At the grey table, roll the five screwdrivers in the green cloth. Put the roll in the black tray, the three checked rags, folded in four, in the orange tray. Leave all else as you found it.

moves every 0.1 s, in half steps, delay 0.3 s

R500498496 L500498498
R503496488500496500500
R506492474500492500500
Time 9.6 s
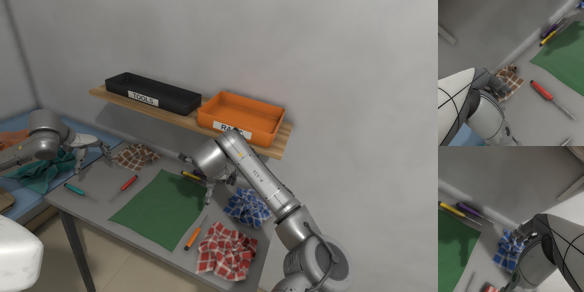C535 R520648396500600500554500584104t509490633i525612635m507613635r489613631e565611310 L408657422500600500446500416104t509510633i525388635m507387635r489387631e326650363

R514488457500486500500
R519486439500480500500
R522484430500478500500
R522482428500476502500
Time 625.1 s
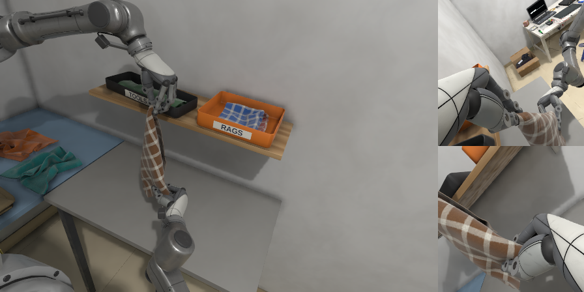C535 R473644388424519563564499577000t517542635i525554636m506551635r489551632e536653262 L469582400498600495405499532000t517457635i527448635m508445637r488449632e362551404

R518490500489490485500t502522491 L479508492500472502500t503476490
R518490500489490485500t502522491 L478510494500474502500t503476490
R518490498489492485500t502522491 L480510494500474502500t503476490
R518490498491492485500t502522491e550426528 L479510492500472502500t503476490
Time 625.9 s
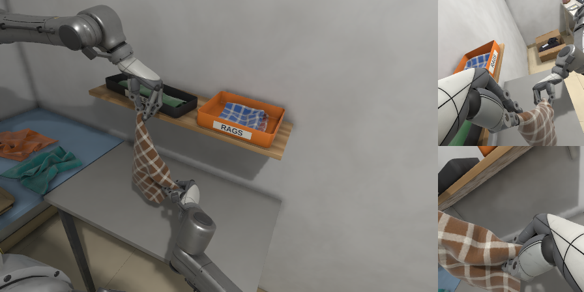C535 R481642387424542549553498584000t517542634i525554636m506551635r489551632e559626272 L461586398497600493400497493000t517457635i527448635m507446637r488449632e349546401

R520486500491490483500t502522491 L479518490500472502500t503476490
R520486500491490485500t502522491 L479518490500472502500t503476490
R520484498489492485500t502522491 L481520488500474502500t503476490
R518482498491492483500t502522491 L481522488500474504500t503476490
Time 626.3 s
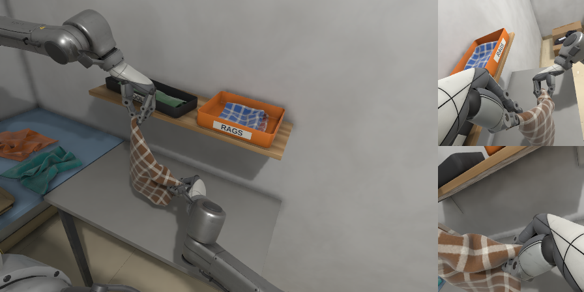C535 R485640387426553541548499588000t517542634i525554636m506551635r489551632e566612276 L457590396497600492403495474000t517457635i527448635m507446637r488449632e345546400

R518480498492490481500t502522491 L481524488502472504500t503476490
R516480497492490477500t502522491 L481524488502472504500t503476490
R516480499494490473500t502522491 L481524488500472504500t503476490e502500500
R514480499494490471500t502522491 L483524488500472504500t503476490
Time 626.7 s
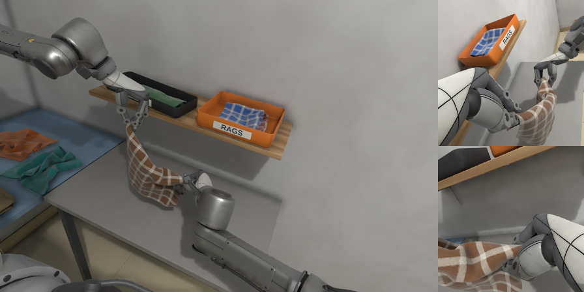C535 R490638386430563533542499591000t517543634i525554636m506551635r489551632e571597279 L454595395496600492410493456000t517457635i527448635m507446637r488449632e343547400

R512480499494490471500t502522491e504426526 L483526488500472504500t503476490
R512480499494490471500t502522491 L483526488500474504500t503476490
R512480499494488471500t502522491 L485526489500474504500t503476490
R510478499494488471500t502522491 L487526489500472504500t503476490
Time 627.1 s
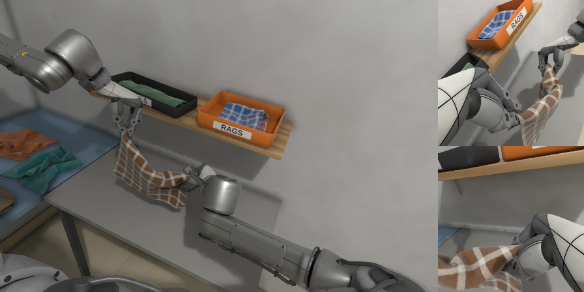C535 R494635386441577525535496593000t517543634i525554636m506551635r489551632e572582284 L450600393496599491421491439000t517457635i527448635m507446637r488449632e344547400

R508478501494490473500t502522491 L487526491502472504500t503476490
R508478501494490473500t502522491 L487528491502472504500t503476490
R506480501494490471500t502522491 L489526491500472504500t503476490
R506478501494490471500t502522491 L489526493500472504500t503476490
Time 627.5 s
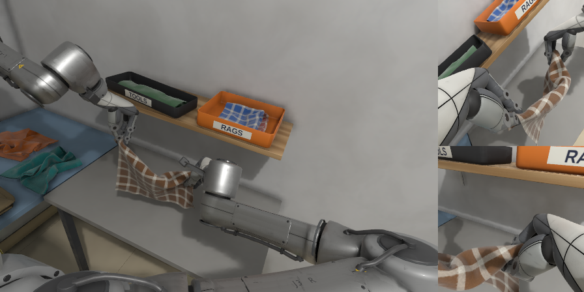C535 R497631386456588518527494596000t517543634i525555636m506551635r489551632e571570288 L447606391495599490435489425000t517457635i527448635m507446637r488449632e347549401

R504478502494488471500t502522491 L489526493500472504500t503476490
R504480500494488471500t502522491e485454529 L491528493500472504500t503476490
R502480500496490474500t502522491e483456529 L491528493502472504500t503476490
R502478502496490474500t502522491e483462529 L491526493502472504500t503476490
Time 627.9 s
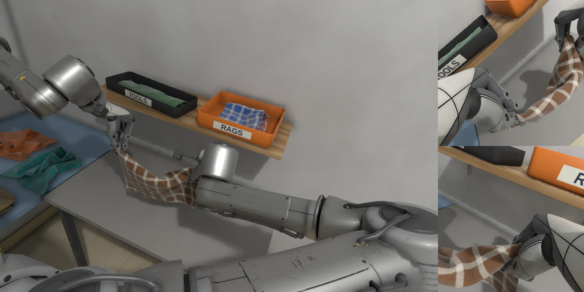C535 R500627386475596511517493598000t517543634i525555636m506551635r489551632e569561293 L445612389494599488454487412000t517457635i527448635m507446637r488449632e351551403

R502480502494490471500t502522491e481466532 L491526493500472504500t503476490
R502482500494490475500t502522491 L493522493500478502500t503476490
R500486500496492482500t502522491 L494516495500482502500t503476490
R500490500499496490500t502522491 L496510496502490502500t503476490
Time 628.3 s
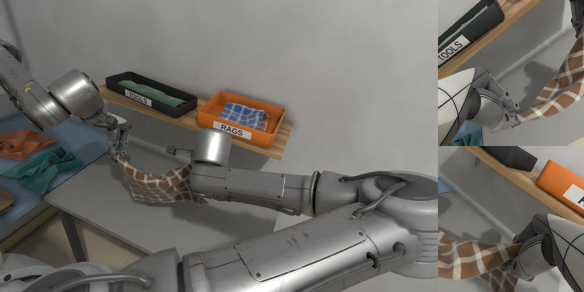C535 R501624387490599507510494599000t517543634i525555636m506551635r489551632e566553298 L444617389494599488471487405000t517457635i527448635m507446637r488449632e357553404

Rt502522491 Lt503476490
R498498498500500498500t502522491 Lt503476490
R498498498t502522491 Lt503476490
Rt502522491 Lt503476490
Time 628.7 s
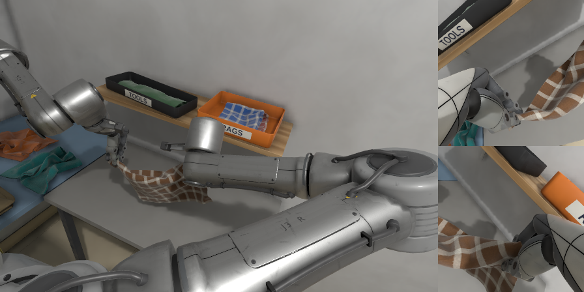C535 R502622387501600505505495600000t517543634i525555636m506551635r489551632e565550300 L443621388494599487481487403000t517457635i527448635m507446637r488449632e359555405

Rt502522491 Lt503476490
Rt502522491 L498498498500498500500t503476490
Rt502522491 L500498498t503476490
Rt502522491 Lt503476490
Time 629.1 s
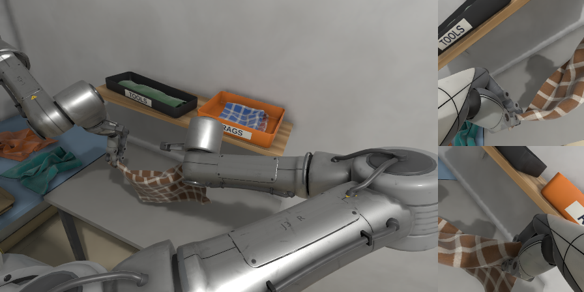C535 R502622387502600505505495600000t517543634i525555636m506551635r489551632e565549301 L443621388494599488481487403000t517457635i527448635m507446637r488449632e359555405

Rt502522491 Lt503476490
Rt502522491 Lt503476490
Rt502522491 Lt503476490
Rt502522491 Lt503476490e500488498
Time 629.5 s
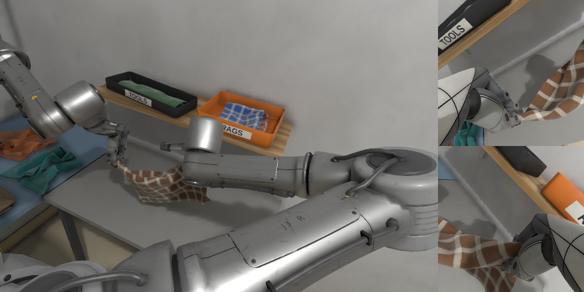C535 R502622387502600505505495600000t517543634i525555636m506551635r489551632e565549301 L443621388494599487482487403000t517457635i527448635m507446637r488449632e360555405

Rt502522491 Lt503476490e503458492
Rt502522491 Lt503476490e507428485
Rt502522491 Lt503476490e512416479
Rt502522491 Lt503476490e516418475
Rt502522491 Lt503476490e516422473
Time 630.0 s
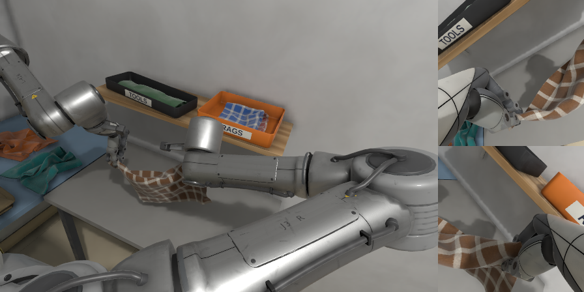C535 R502622387502600505505495600000t517543634i525555636m506551635r489551632e565550300 L443621388494599487482487403000t517457635i527448635m507446637r488449632e361547403

Rt502522491 Lt503476490e523424470
Rt502522491 L498498500500500498500t503476490e521434472
R498502500504500498500t502522491 L498502500504502496500t503476490e513466485
R496506502510500497500t502522491 L500508500508502497500t503476490e519474490
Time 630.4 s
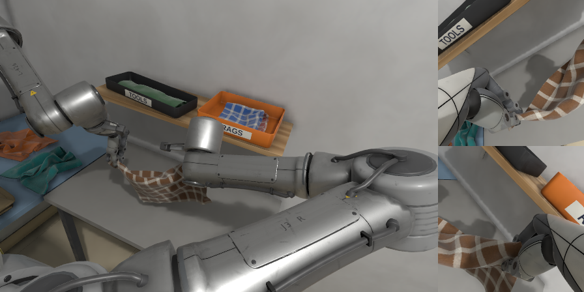C535 R502622387502600505505495600000t517543634i525555636m506551635r489551632e565550300 L443621388494599487482487403000t517457635i527448635m507446637r488449632e365530397

R496512504514500495500t502522491 L502514502512502495500t503476490e562418451
R497514506517500493500t502522491 L501514506515502493500t503476490e613358399
R498516504519500492500t502522491 L495510508517502491500t503476490e631366383
R498514502521500492500t502522491 L491510509519500494500t503476490e610422411
